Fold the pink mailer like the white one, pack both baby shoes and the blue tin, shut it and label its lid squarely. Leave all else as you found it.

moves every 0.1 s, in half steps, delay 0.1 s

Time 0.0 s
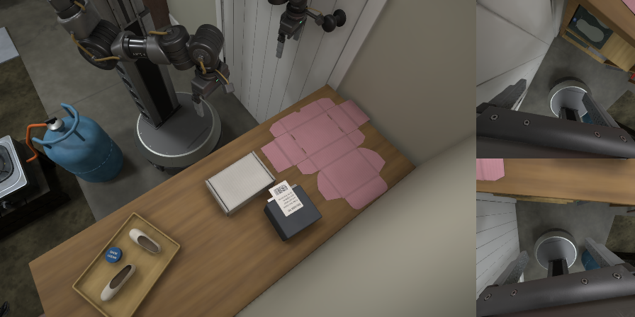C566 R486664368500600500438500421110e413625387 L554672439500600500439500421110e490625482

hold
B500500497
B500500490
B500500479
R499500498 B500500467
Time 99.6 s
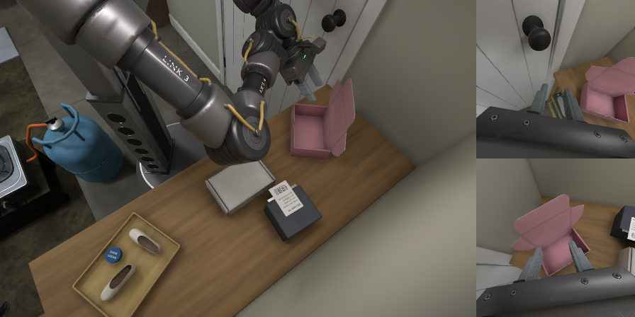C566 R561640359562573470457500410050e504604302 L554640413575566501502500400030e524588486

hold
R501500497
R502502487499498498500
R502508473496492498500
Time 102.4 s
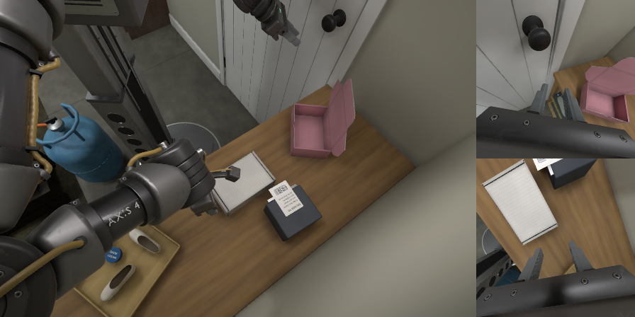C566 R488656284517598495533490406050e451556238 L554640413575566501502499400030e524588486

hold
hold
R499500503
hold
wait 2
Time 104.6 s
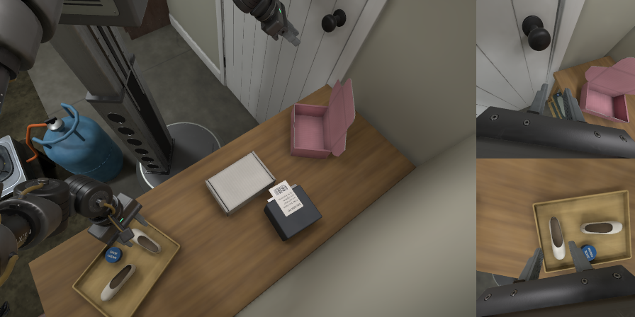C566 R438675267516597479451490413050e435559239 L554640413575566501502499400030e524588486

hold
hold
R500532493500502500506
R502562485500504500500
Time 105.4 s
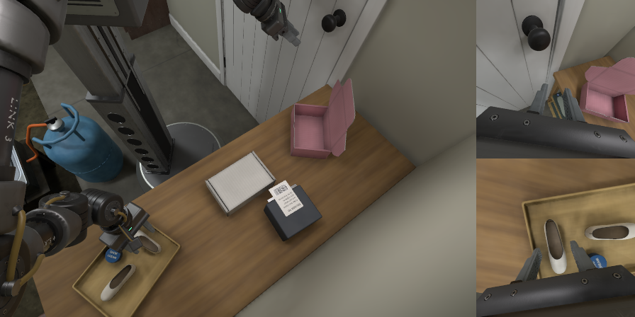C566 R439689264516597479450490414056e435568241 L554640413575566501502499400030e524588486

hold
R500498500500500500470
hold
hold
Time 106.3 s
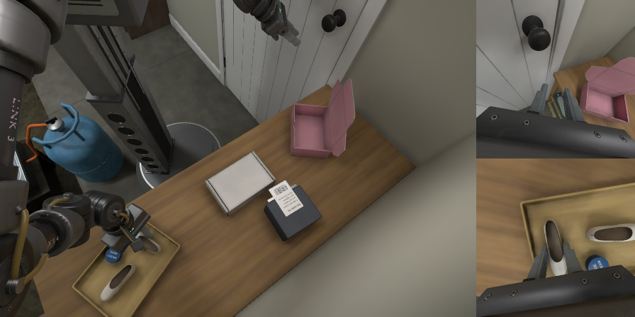C566 R439689264516597479450490414029e435568241 L554640413575566501502499400030e524588486

R502456503
R509416506498496501500
R532410523498486501500
R560434541497474499500
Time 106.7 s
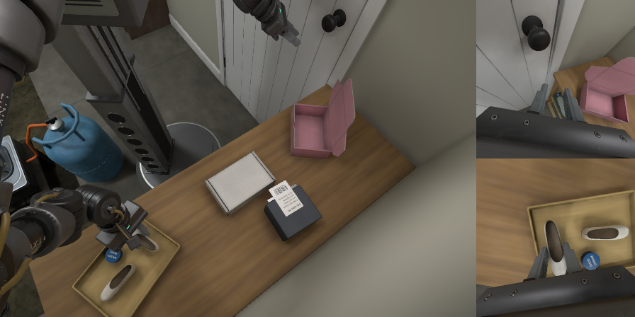C566 R441677265516597479453489413029e436558238 L554640413575566501502499400030e524588486

R581454554497464499500
R587466555497460502500
R592478556497460502500
R592486559496460500500
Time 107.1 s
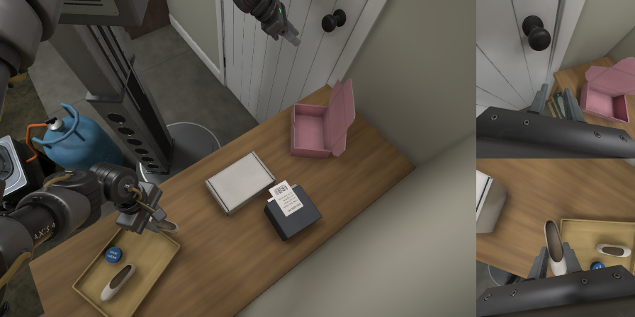C566 R458669276520596481476486404029e438557238 L554640413575566501502499400030e524588486

R590492560497460499500
R588496561497460499500
R589498558497460499500
R589500558496460500500e563546516
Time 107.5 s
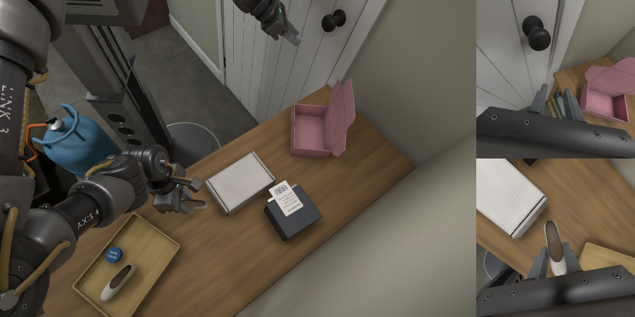C566 R476668288525596485503484401029e445565240 L554640413575566501502499400030e524588486

R589500558496460500500
R589500558496460500500
R586500558496460500500
R587500559497460499500
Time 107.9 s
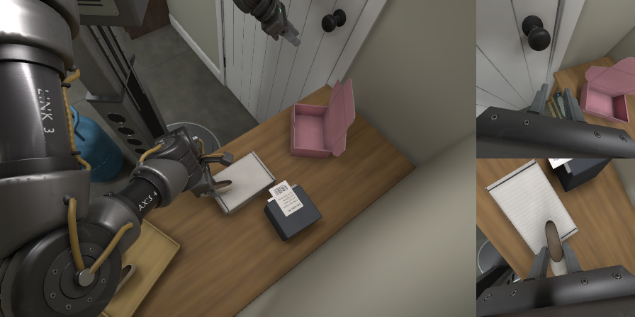C566 R494668300529595490530481407029e460574245 L554640413575566501502499400030e524588486

R586500558497460499500
R587500559496460498500
R587500559496460498500
R587500559496460498500e575518543
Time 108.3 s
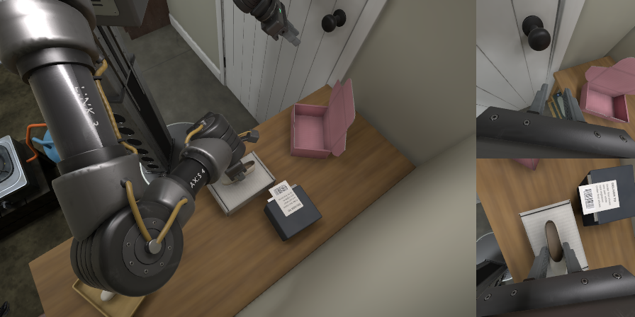C566 R511668311532595497554479419029e475581253 L554640413575566501502499400030e524588486

R587498559496460498500
R588498561496460498500
R586500560497462499500
R586500560498460497500
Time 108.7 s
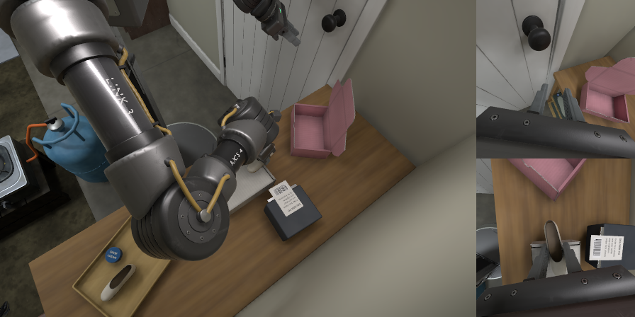C566 R528668323533594503574476437029e488584262 L554640413575566501502499400030e524588486

R587500559498460497500
R587498559498460497500
R588500561498460497500e559496551
R586502560500460496500e556494550
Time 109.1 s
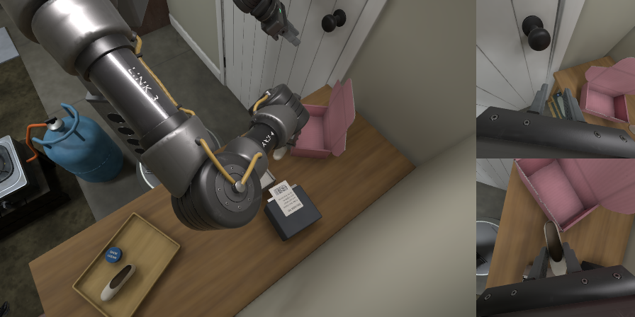C566 R545669335533594511588474460029e499584271 L554640413575566501502499400030e524588486

R586504560500460496500
R584510557500462496500
R580524547500468496500
R577540535500476496500
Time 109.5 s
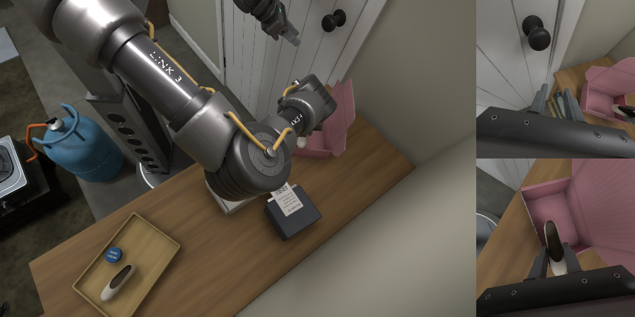C566 R562671347532593519594471483029e509584283 L554640413575566501502499400030e524588486

R567562518499486498500
R555572502
R535572495
R520556495499500498515
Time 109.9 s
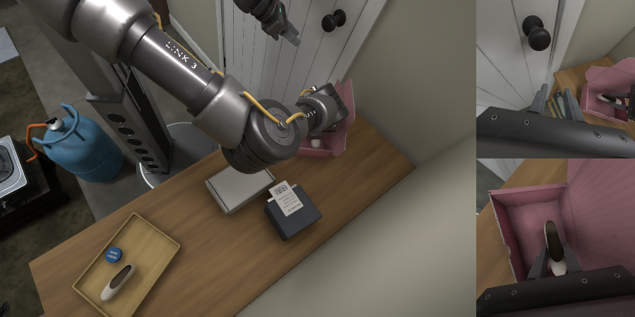C566 R574684349531593521595471490029e513589295 L554640413575566501502499400030e524588486

R507534496
hold
hold
hold
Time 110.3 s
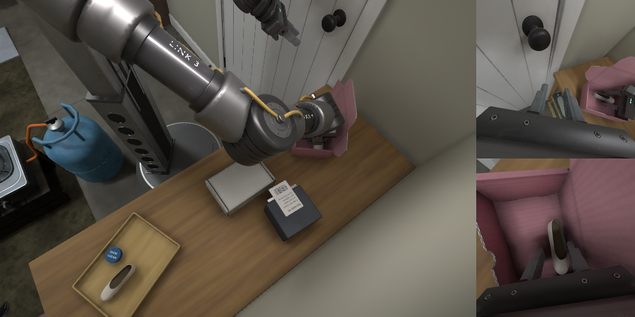C566 R575688348531593521595470490044e513592298 L554640413575566501502499400030e524588486

hold
R500500500
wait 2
R485456502501500502500e503476470
R469414500e499456440
R448402487e486452419
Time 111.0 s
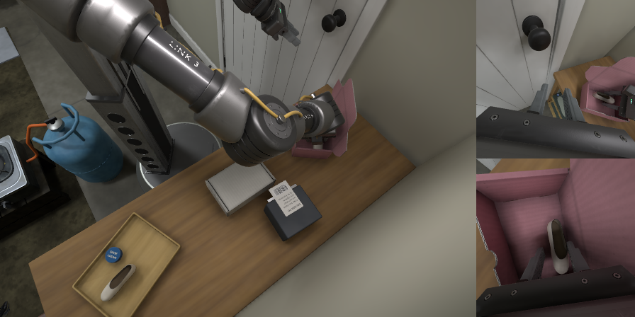C566 R573683349531593521595471490044e513588293 L554640413575566501502499400030e524588486

R427422472501502502507
R413452452501506502500
R408478437502510503510
R403496428500512504500
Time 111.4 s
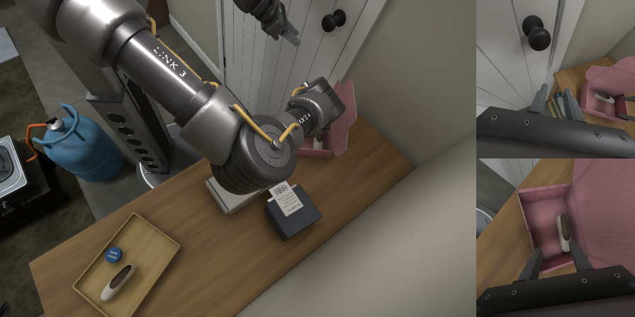C566 R559670342531593521595471487056e505583276 L554640413575566501502499400030e524588486

R402498424500512504500
R403498425501510502500
R404500427501510502500
R403500428502512503500e419472432
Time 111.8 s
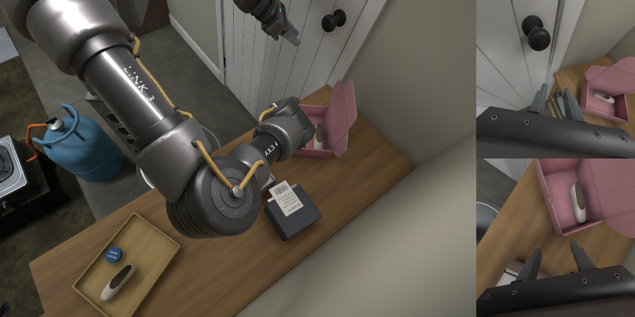C566 R540669327531593519594473480056e489580260 L554640413575566501502499400030e524588486

R403500425500512504500
R403500425500512504500
R404502427501512502500
R404502427501512502500
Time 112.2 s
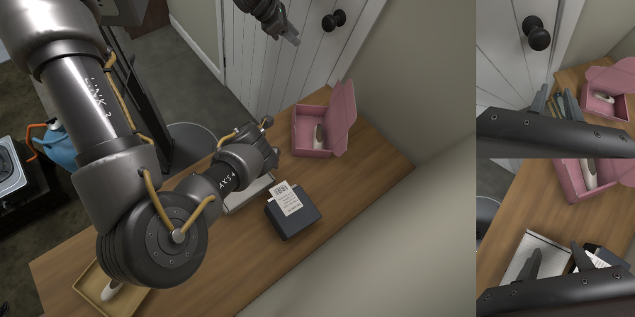C566 R521669313530594517593475472056e472574248 L554640413575566501502499400030e524588486

R404500427501512502500
R405500429502510503500
R403500428502510503500
R403500425501512502500
